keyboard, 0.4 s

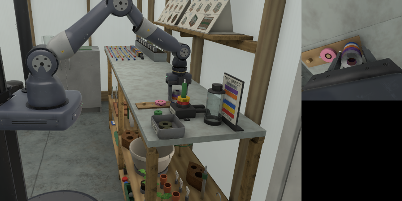R 141 399 1125, 0 100 0, 97 0 24, 62. Base. Camera 434, 1 35 94, 100 -4 0

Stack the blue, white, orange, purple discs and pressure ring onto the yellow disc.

> a1 f8
